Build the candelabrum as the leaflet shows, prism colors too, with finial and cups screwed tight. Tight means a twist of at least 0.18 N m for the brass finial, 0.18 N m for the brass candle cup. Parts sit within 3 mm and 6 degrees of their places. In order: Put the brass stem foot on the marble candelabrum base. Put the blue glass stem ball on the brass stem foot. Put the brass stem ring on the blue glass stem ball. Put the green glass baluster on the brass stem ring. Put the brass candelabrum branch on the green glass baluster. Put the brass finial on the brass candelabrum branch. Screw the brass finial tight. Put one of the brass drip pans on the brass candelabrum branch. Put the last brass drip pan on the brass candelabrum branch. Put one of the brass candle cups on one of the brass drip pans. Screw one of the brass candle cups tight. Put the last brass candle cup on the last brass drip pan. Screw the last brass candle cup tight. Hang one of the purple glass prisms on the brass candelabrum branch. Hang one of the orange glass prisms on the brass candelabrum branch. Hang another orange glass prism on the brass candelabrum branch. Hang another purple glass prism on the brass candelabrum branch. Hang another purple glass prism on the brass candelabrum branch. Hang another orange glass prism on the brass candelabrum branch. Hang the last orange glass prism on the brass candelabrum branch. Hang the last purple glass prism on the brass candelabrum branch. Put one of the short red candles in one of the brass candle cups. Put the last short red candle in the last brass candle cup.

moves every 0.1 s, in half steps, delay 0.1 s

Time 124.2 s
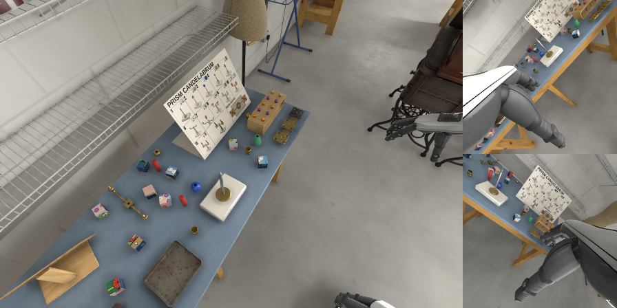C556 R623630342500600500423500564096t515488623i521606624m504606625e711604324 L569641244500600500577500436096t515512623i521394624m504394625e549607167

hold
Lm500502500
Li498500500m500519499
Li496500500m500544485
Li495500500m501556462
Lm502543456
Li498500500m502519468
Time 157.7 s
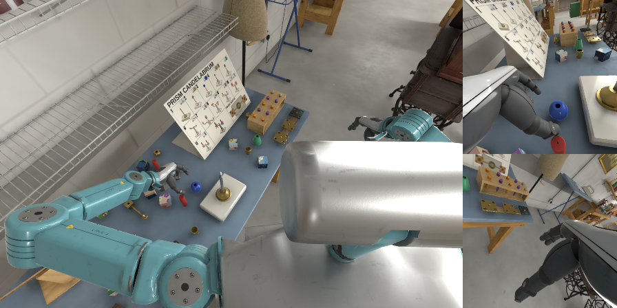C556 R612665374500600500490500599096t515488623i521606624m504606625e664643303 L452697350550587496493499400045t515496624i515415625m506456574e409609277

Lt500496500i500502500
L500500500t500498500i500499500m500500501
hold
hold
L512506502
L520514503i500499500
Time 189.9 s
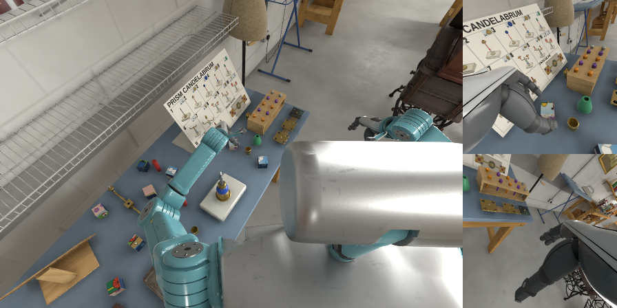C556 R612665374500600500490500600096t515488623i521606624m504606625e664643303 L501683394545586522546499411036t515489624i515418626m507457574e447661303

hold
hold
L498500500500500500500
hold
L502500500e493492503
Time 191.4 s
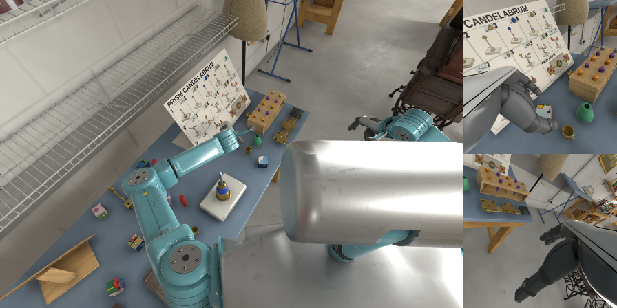C556 R612665374500600500490500599096t515488623i521606624m504606625e664643303 L504686397542587527554500416036t515489624i515418626m507457574e441640316

Le498436522
Le503436521
Le507436521
Le512436522
Le513446516
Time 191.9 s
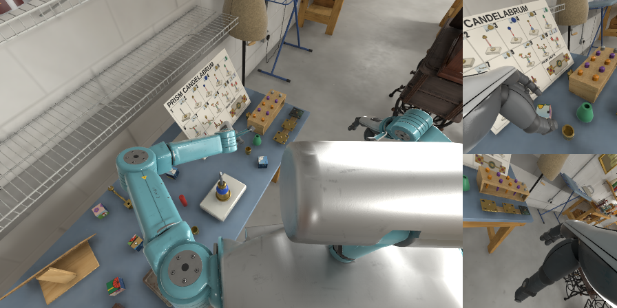C556 R612665374500600500490500599096t515488623i521606624m504606625e664643303 L504686397542587528554500416036t515489624i515418626m507457574e441623321

hold
hold
hold
hold
hold
L512508510500484500500
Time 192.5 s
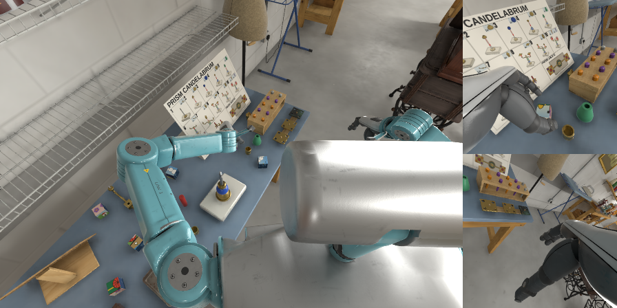C556 R612665374500600500490500599096t515488623i521606624m504606625e664642303 L504686397542587527554500416036t515489624i515418626m507457574e443617323

L529518519500468500500
L552526519500462500500e581526536
L561526512500462500500e594528534
L560522502500464500500e593530528
L552522491500466500500e577540515
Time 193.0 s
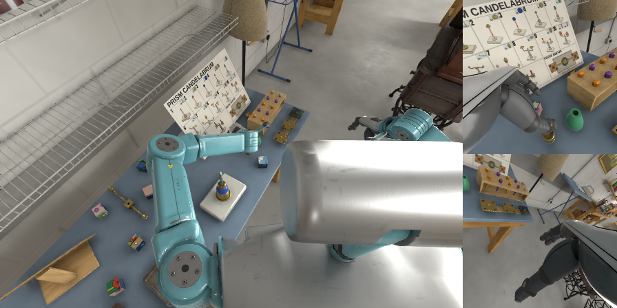C556 R612665374500600500490500600096t515488623i521606624m504606625e664642303 L514691401533587537575499434036t515489624i515418626m507457574e458622330

L537528488500478500500e552548503
L524532492e530548493
L511524496502498500500
hold
hold
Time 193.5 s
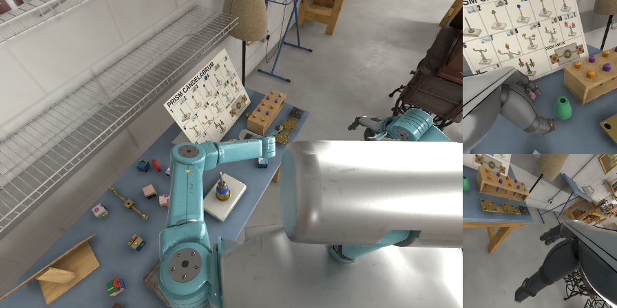C556 R612665374500600500490500599096t515488623i521606624m504606625e664642303 L521697399528586542584500445036t515489624i515418626m507457574e470632331

hold
L506516515
L511532528
L516542535
L517544533
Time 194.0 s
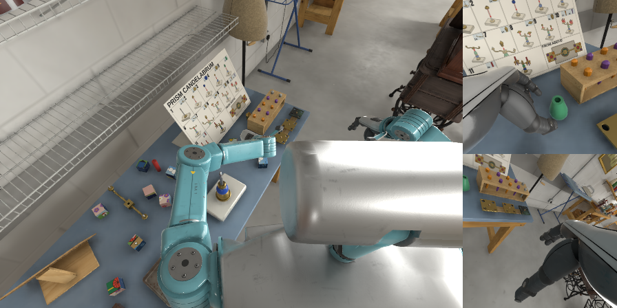C556 R612665374500600500490500600096t515488623i521606624m504606625e664642303 L523701403528586542583500445036t515489624i515418626m507457574e473634331

L514540527
L511534518
L507520509
hold
hold
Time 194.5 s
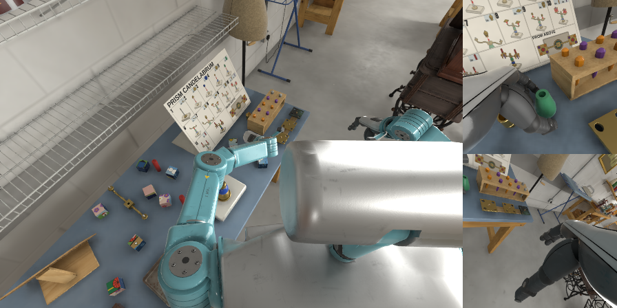C556 R612665374500600500490500599096t515488623i521606624m504606625e664642303 L525710409528586542583500445036t515489624i515418626m507457574e484640329

hold
Lt500495500i500505500
hold
Lt500495500i500505500
Lt500496500i500506500
Lt500496500i500506500
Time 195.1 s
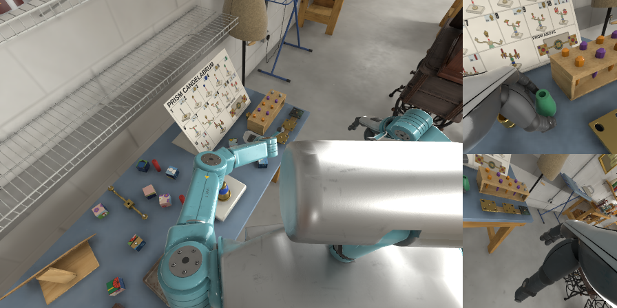C556 R612665374500600500490500599096t515488623i521606624m504606625e664642303 L525710408528586542583500445029t515484624i515423626m507457574e484640329

Lt500496500i500506500
Lt500496500i500506500
Lt500501500i500506500
Lt500496499i501505499
Lt501488498i502511497m500500498
Lt501479496i502517495m500500497
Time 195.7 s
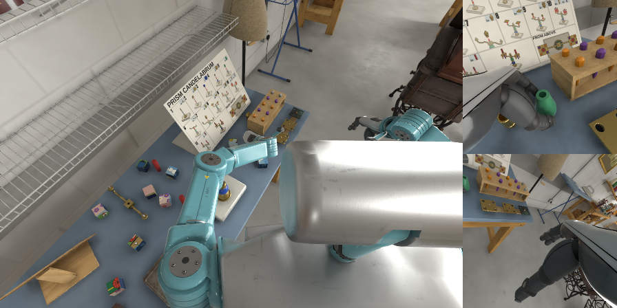C556 R612665374500600500490500599096t515488623i521606624m504606625e664642303 L525710409528586542583500445024t515482625i515430626m507457574e484640329

Lt501479495i502518494m500500497
Lt501478495i502519494m500500497
Lt502479495m500500497
L500486500m500500497
L498462498m500500497
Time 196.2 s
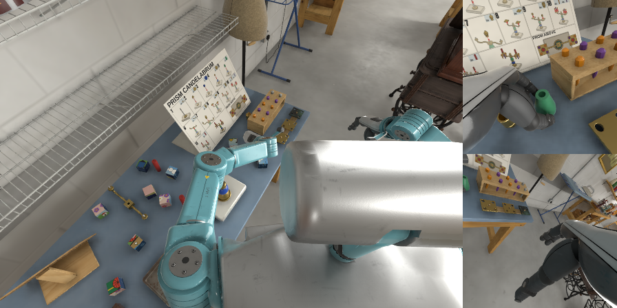C556 R612665374500600500490500599096t515488623i521606624m504606625e664642303 L525710408528586542583500445021t515480624i514431625m507457569e484640329

L491440490500510500500e451458516
L483430479500524500500m500500497
L474428471498534500500
L471426467498538500500
L470426462500540500500m500499498e401442485
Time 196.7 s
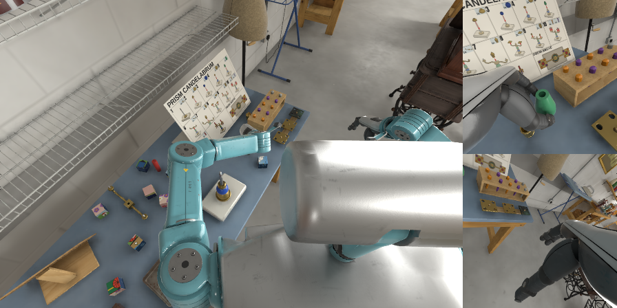C556 R612665374500600500490500599096t515488623i521606624m504606625e664642303 L522693404535587536573500431021t515480624i514431625m507457565e468631331

L470426460500540500500e410440481
L470430460498540500500e412444471
L470432462498540500500e419448466
L468434460500540500500e422450458
L467436458500542500500e427450453
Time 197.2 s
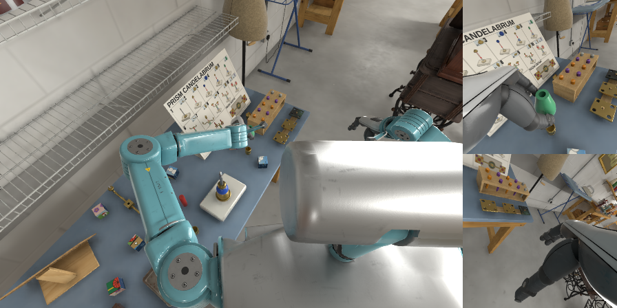C556 R612665374500600500490500599096t515488623i521606624m504606625e664643303 L514675393545587522544500410021t515480624i514431625m507456563e445616325

L465438454498542500500e432450448
L462440449498540500500e435452442
L460444447498540500500e439458439
L459448444498540500500e446458436
L459454444500540500500
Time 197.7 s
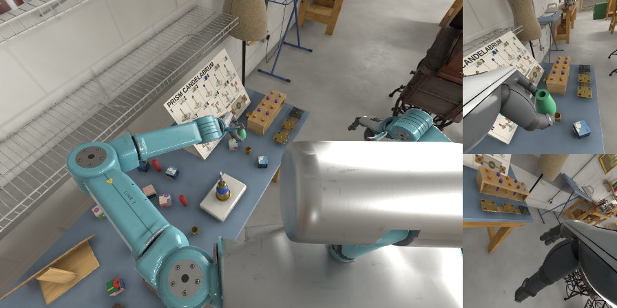C556 R612665374500600500490500599096t515488623i521606624m504606625e664643303 L505660379549587505510500400021t515480624i514431625m507456563e428604311

L460456447500540498500
L459464444498540500500
L457468442498540500500
L454474435500540498500
L451480433500540498500
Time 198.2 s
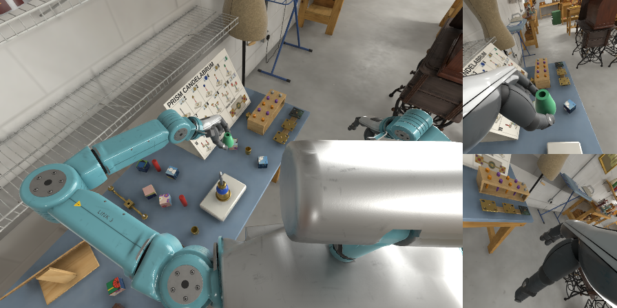C556 R612665374500600500490500599096t515488623i521606624m504606625e664642303 L494650363548587487475500403021t515480624i514431625m507456563e417600294

L453492433498540500500
L457502440498540500500
L467514454498532500500
L477530468498518500500
L487530484
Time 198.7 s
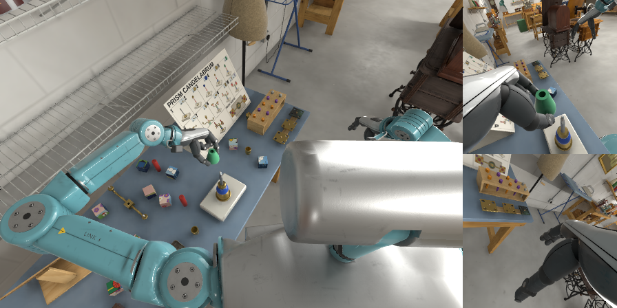C556 R612665374500600500490500599096t515488623i521606624m504606625e664642303 L484650348542587473446500416021t515480624i514431625m507456563e411605281

L495516493
hold
L500500500
hold
L502500498
L518500491
L531502483
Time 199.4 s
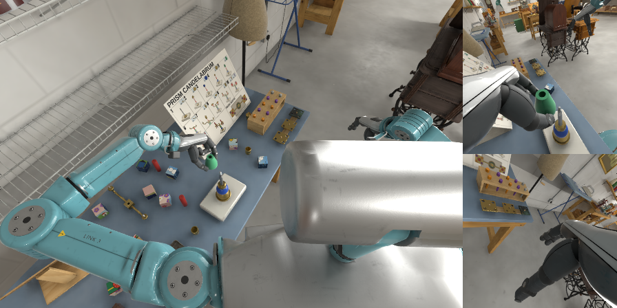C556 R612665374500600500490500599096t515488623i521606624m504606625e664642303 L483654346542587472445500416021t515480624i514431625m507456563e410607279

L534506481
L525510486
L512516492
L504520499
L500514500
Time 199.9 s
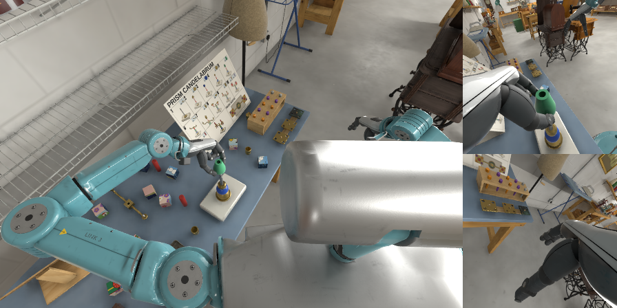C556 R612665374500600500490500599096t515488623i521606624m504606625e664642303 L489656343542587472445500416021t515480624i514431625m507456563e410607280

hold
hold
hold
L500502500
L500506500
L500508500
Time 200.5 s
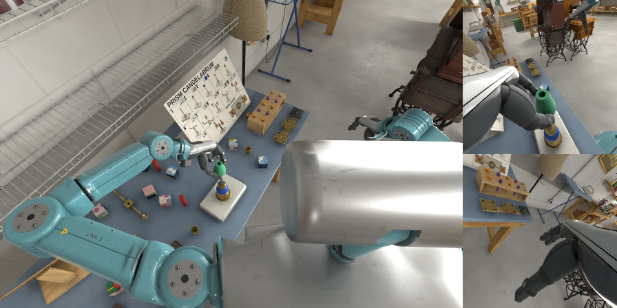C556 R612665374500600500490500599096t515488623i521606624m504606625e664642303 L489658343542587472445500416021t515480624i514431625m507456563e410608280

L500510500
L500508500
L500506500
L500506500
hold
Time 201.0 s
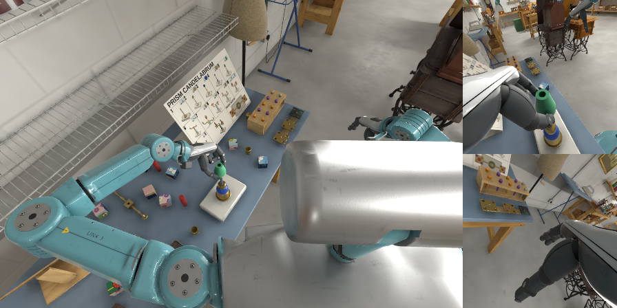C556 R612665374500600500490500599096t515488623i521606624m504606625e664642303 L489660343542587472445500416021t515480624i514431625m507456563e410608281

L500506500
L500500500
hold
hold
hold
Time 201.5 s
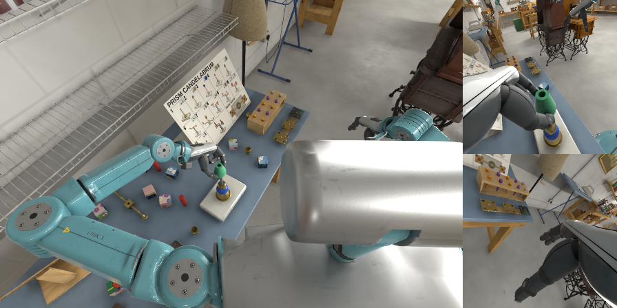C556 R612665374500600500490500599096t515488623i521606624m504606625e664642303 L489661343542587472445500416021t515480624i514431625m507456563e410609281

hold
hold
L498500502
L495502503
L496502499
L499500496
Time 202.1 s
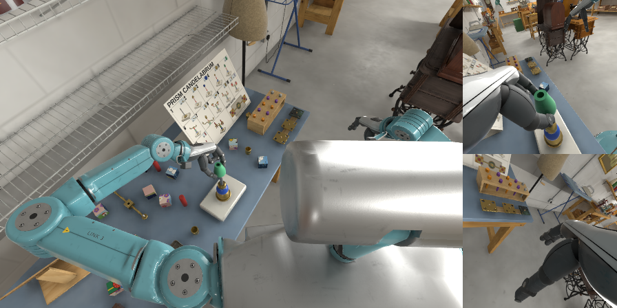C556 R612665374500600500490500599096t515488623i521606624m504606625e664642303 L489661343542586472445500416021t515480624i514431625m507456563e410609281

L501500494
L505500497
L504500499
L504500503
L501500504
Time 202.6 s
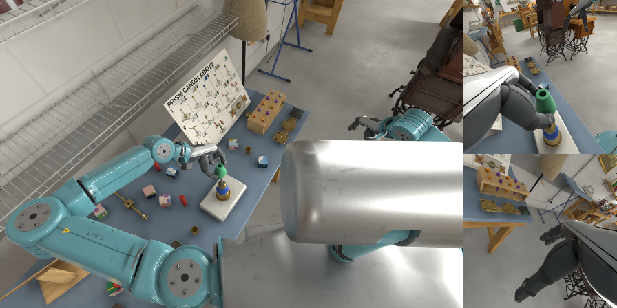C556 R612665374500600500490500599096t515488623i521606624m504606625e664642303 L489661342542587472445500416021t515479624i514431625m507456563e410609281

L499500504t500480495m500499499
L496498501
L496498501
L496500499
L498500498
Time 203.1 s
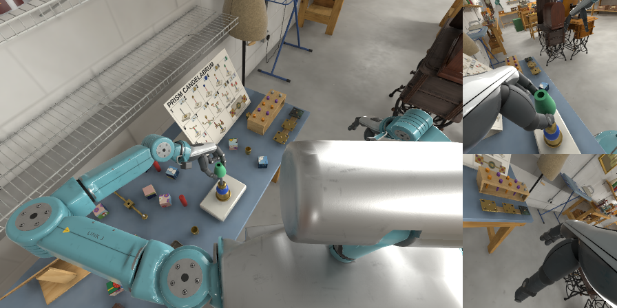C556 R612665374500600500490500599096t515488623i521606624m504606625e664642303 L489661343542587472445500416021t515479624i514431625m507455562e410609281

L501500496
L502500498
hold
L502500502
hold
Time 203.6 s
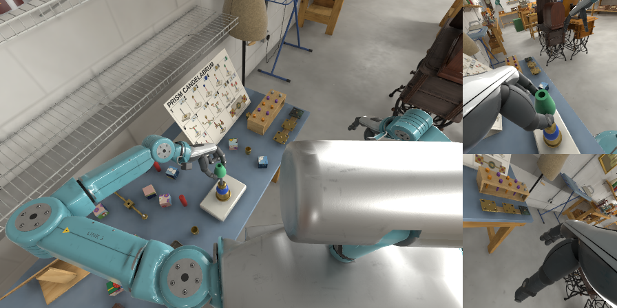C556 R612665374500600500490500599096t515488623i521606624m504606625e664642303 L489661343542587472445500416021t514479624i514431625m507455562e410609281

L500498502
L498498502
hold
hold
L500500500t503480496
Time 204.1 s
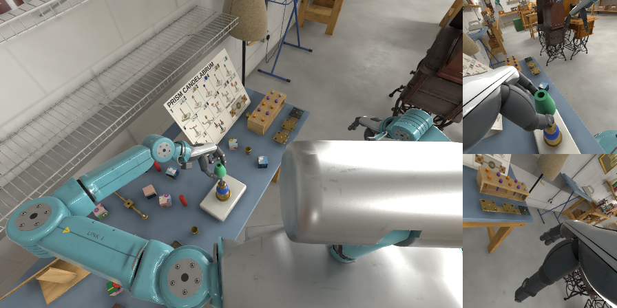C556 R612665374500600500490500599096t515488623i521606624m504606625e664642303 L489661343542587472445500416021t514479624i514431625m507455562e410609281

hold
hold
hold
L500504500
L500506500
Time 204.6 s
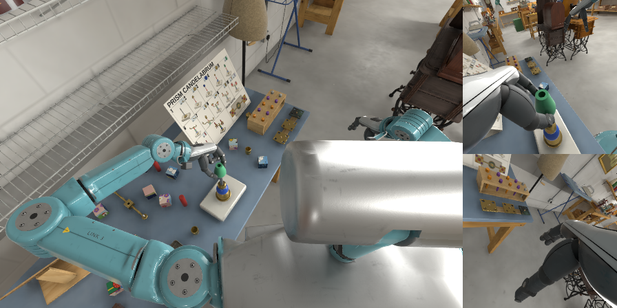C556 R612665374500600500490500599096t515488623i521606624m504606625e664642303 L489661343542587472445500416022t515480624i514431625m507455562e410609281

L500510500
L500512500
L500512500
L500510500
L500508500
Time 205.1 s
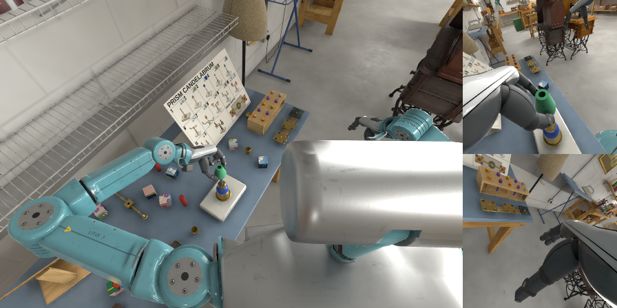C556 R612665374500600500490500599096t515488623i521606624m504606625e664642303 L489664343542586472445500416022t515479624i514431625m507455562e411610281

L500506500
L500504500
L500504500
L500506500
hold
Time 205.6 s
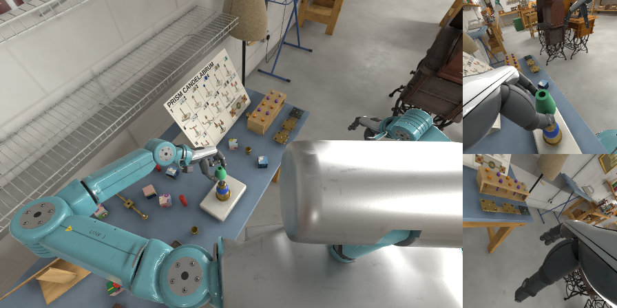C556 R612665374500600500490500599096t515488623i521606624m504606625e664642303 L489665343542587472445500416022t515479624i514431625m507455562e411610281

L500502500
hold
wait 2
L500520500
L500542500
L500550500
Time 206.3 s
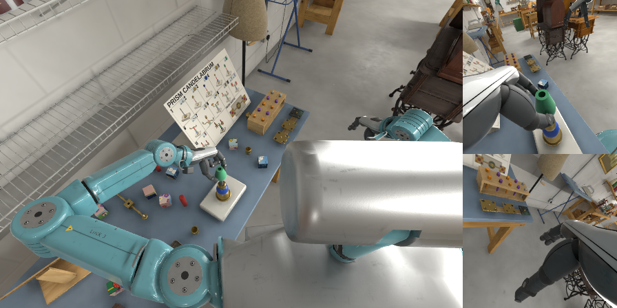C556 R612665374500600500490500599096t515488623i521606624m504606625e664642303 L489667343542587472445500416022t515479624i514431625m507455562e411611282

L500544500
L500536498
L498526498
L498514500
hold
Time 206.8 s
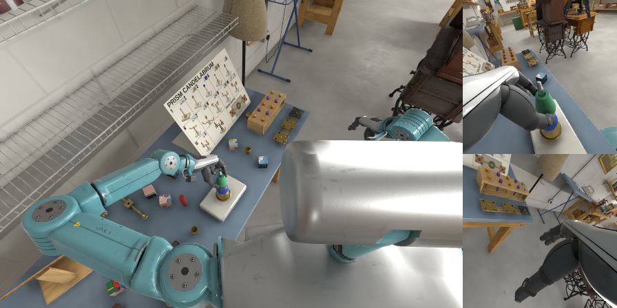C556 R612665374500600500490500599096t515488623i521606624m504606625e664642303 L489678342542586472445500416021t515479624i514431625m507455562e411614284

hold
Lt501485497i503515497
Lt500495499i501505499
Lt500501500i500499500
Lt500502500i499499500
Lt500502500i499499500
